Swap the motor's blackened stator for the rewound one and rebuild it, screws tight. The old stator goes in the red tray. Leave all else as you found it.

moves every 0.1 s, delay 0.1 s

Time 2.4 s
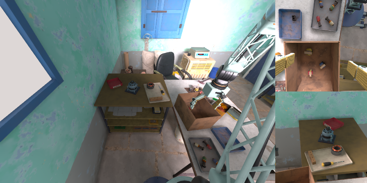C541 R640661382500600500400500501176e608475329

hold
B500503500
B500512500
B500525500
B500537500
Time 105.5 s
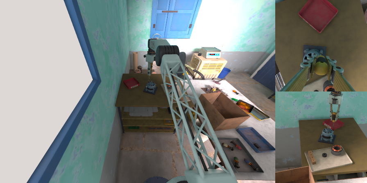C541 R540654515500600500550500587029e546556398

R500503500500506500500
hold
hold
R500501500500482500500
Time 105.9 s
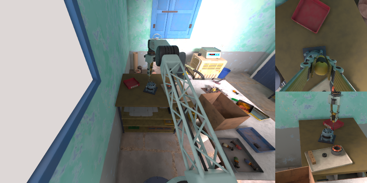C541 R540655515500600500561500579029e546556398

R500502500500465500500
R500502500500459500500
R500502500500460500500
R500502500500459500500
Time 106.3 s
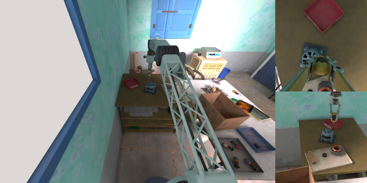C541 R540655515500600500525500597029e546556398

R500502500500459500500
R500502500500459500500
R500502500500459500500
R500502500500459500500
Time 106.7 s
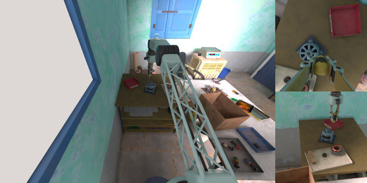C541 R540655515500600500466500594029e546556398

R500501500500459500500
R500501500500459500500
R500501500500459500500
R500502500500459500500
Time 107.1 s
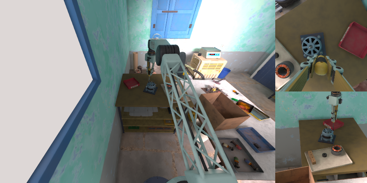C541 R540655515500600500418500557029e546555398

R500502500500459500500
R500502500500459500500
R500502500500459500500
R500501500500459500500
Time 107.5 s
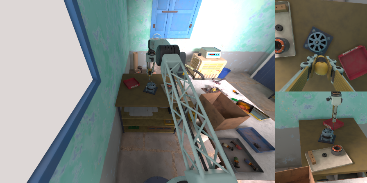C541 R540655515500600500400500500029e547555398

R500502500500459500500
R500502500500459500500
R500502500500459500500
R500502500500459500500
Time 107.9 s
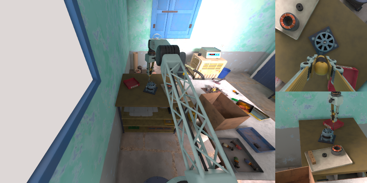C541 R540655515499600500418500442029e547556398

R500502500500459500500
R500502500500459500500
R499502500500459500500
R500502500500459500500
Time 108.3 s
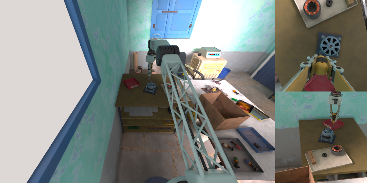C541 R540655515499600500466500406029e547556398

R500502500500459500500
R500502500500459500500
R499502500500459500500
R499502500500460500500
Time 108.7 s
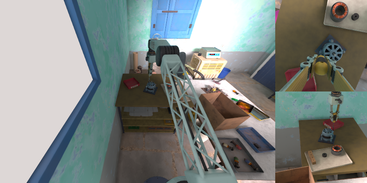C541 R540655515500600500526500404029e547556398

R500502500500460500500
R500502500500463500500
R500502500500474500500
R500501500500488500500
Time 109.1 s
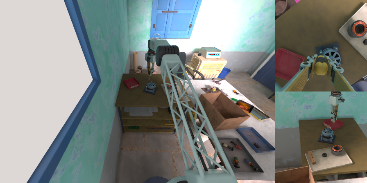C541 R540655515500600500575500434029e546556398

R500498500500500500500
R500496500500510500500
R500495500500525500500
R500496500500536500500
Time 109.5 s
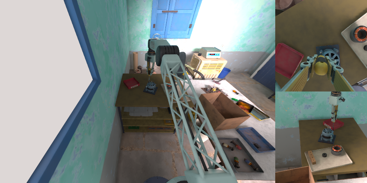C541 R540654515500600500578500437029e546556398

R500498500500540500500
R500499500500541500500
R500499500500541500500
R500501500500540500500
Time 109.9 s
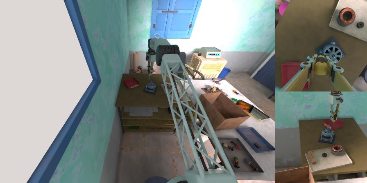C541 R540653515500600500531500405029e546555398

R500500500500540500500
R500500500500541500500
R500500500500541500500
R500500500500541500500
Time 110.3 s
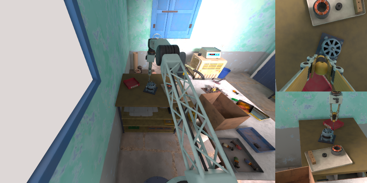C541 R540653515500600500471500404029e546555398

R500500500500541500500
R500500499500541500500
R500500499500541500500
R500499500500540500500
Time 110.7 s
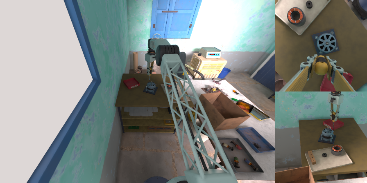C541 R540653515500600500421500439029e546555398

R500500501500540500500
R500500500500541500500
R500500500500541500500
R499500500500540500500
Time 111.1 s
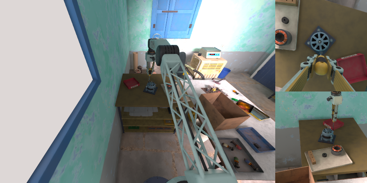C541 R540653515500600500400500495029e546555398

R500501500500541500500
R500500499500541500500
R500499500501541500500
R500500500500540500500
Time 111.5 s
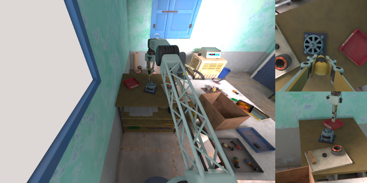C541 R540653515500600500416500554029e546556398

R500500500500540500500
R500501500500541500500
R500499500500541500500
R500500501500541500500
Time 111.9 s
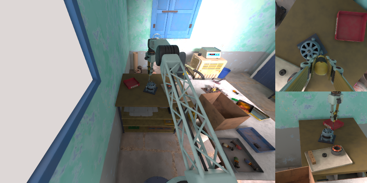C541 R540653515501600500462500592029e546556398

R500500500500541500500
R500500500501541500500
R500499500501541500500
R500501500500536500500
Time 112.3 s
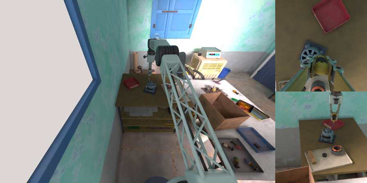C541 R540653515501600500522500598029e546556398

R500505500500527500500
R500506500500516500500
R500502500500507500500
hold
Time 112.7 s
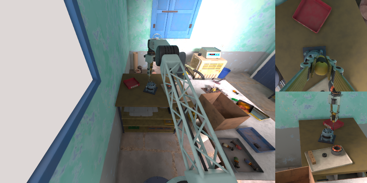C541 R540655515501600500560500580029e546556398

hold
hold
R500502500500482500500
R500502500500465500500
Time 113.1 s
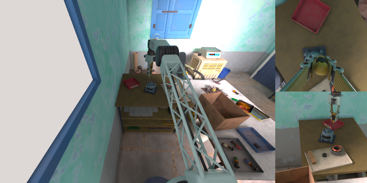C541 R540655515501600500561500579029e546557398

R500502500500459500500
R500502500500459500500
R500502500500459500500
R500502500500458500500
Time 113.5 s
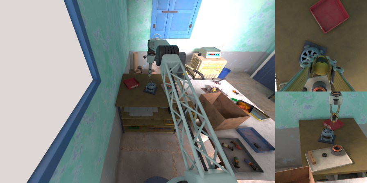C541 R540655515500600500511500599029e546556398

R500502500499458500500
R500502500499459500500
R500501500500459500500
R500501499500458500500
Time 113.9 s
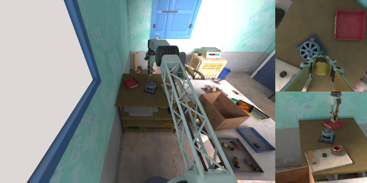C541 R540655515500600500452500588029e546557398

R500501499500458500500
R500501500500459500500
R500501500500460500500
R500501500499459500500
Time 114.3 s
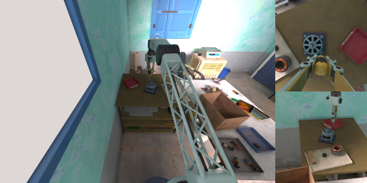C541 R540655515500600501410500544029e546555398

R500501500499459500500
R500501500500460500500
R500501499500460500500
R500501500500459500500
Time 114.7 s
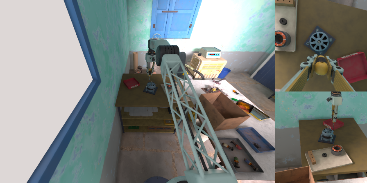C541 R540654515500600500401500484029e547556398

R500502500500459500500
R500502500500460500500
R500501500500460500500
R500501500500460500500
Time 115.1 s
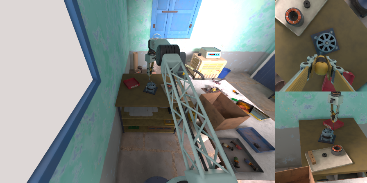C541 R540654515499600501428500430029e547555398

R500501500500459500500
R500501500500459500500
R499502501500460499500
R499502500500460500500
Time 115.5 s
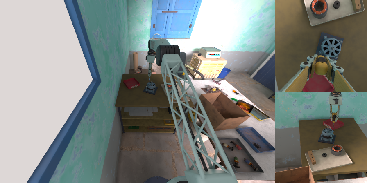C541 R540654515499600500481500402029e547556398

R500501500500459500500
R500501500500459500500
R500501500500460500500
R500502500500460500500
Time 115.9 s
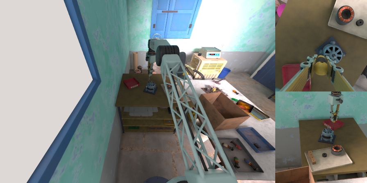C541 R540654515500600500541500409029e547556398

R500502500499463500500
R500502500500475500500
R499501500500488500500
R500498500500500500500
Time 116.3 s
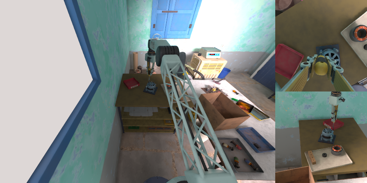C541 R540654515500600500580500440029e547556398

R500496500499511500500
R500495500500525500500
R500496500500536500500
R500497500500540500500
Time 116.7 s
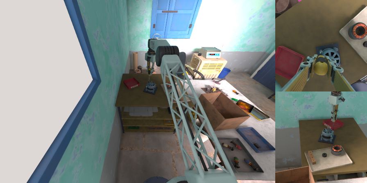C541 R540654515500600500570500428029e546556398

R500499500500540500500
R500500500500541500500
R500499500500541500500
R500500500500540500500
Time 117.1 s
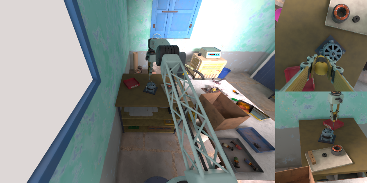C541 R540653515500600500516500401029e547556398

R500500500500540500500
R500500500500541500500
R500500500500541500500
R500500499500541500500
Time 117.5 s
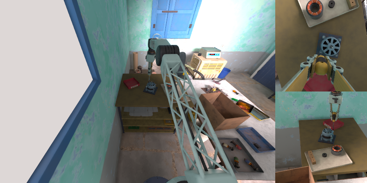C541 R540653515500600500457500410029e547556398

R500500500500541500500
R500500500500541500500
R500500500500541500500
R500500500500540500500
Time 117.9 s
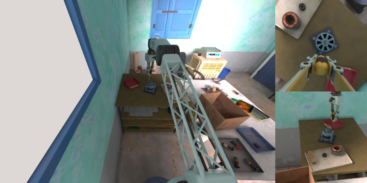C541 R540653515500600500412500452029e546555398

R500500500500540500500
R500501500500541500500
R500500500500541500500
R500500500500541500500
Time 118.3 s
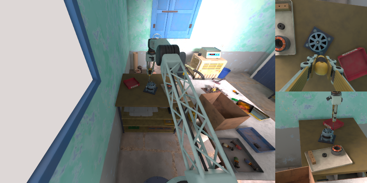C541 R540653515500600500401500511029e546555398

R500500500500541500500
R500500500500541500500
R499500500500540500500
R500500500500540500500
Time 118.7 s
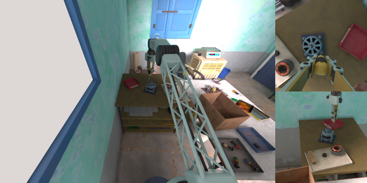C541 R540653515500600500425500566029e546555398

R500499500500541500500
R500500500500541500500
R500500500500540500500
R500500500500541500500
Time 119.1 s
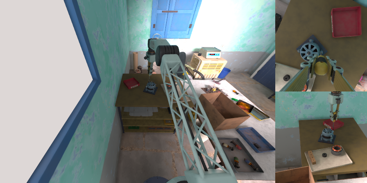C541 R540653515500600500476500597029e546556398

R500500500500541500500
R500500500500541500500
R500501500500536500500
R500504500501527500500
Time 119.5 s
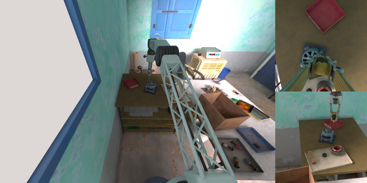C541 R540653515500600500537500593029e546557398

R500505500501516500500
R500502500500506500500
hold
R500502500500500500500
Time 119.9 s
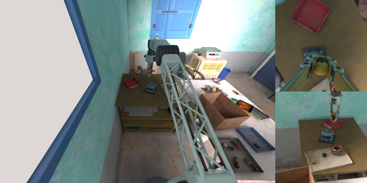C541 R540654515500600500560500580029e546556398

hold
hold
hold
R500502500500483500500
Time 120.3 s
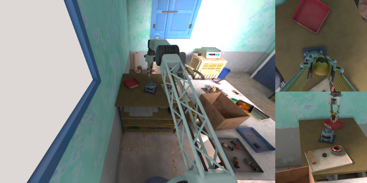C541 R540654515500600500561500580029e546555398

R500502500500466500500
R500502500500459500500
R500502500500459500500
R500502500500459500500
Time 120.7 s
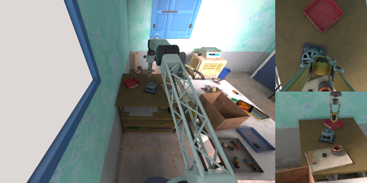C541 R540654515500600500526500597029e546555398

R500502500500458500500
R500502500500458500500
R500502500500459500500
R499502500500459499500
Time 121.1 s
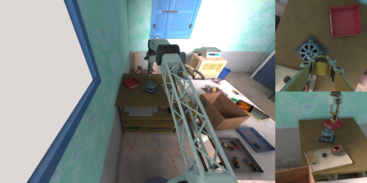C541 R540654515500600501465499594029e546555398

R499501500500458499500
R500501500500458500500
R501502500499459500500
R501502500499459500500
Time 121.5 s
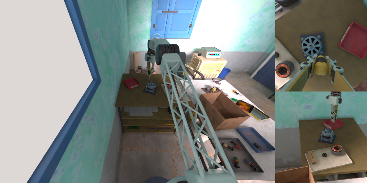C541 R540654515501600501418500557029e546554398

R500502500500459500500
R500502500500459500500
R500501500500459500500
R500501500500459500500
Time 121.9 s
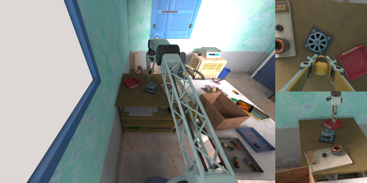C541 R540654515500600501400500500029e546555398

R500502500500459500500
R500502500500459500500
R500502500500459500500
R500502500500459500500
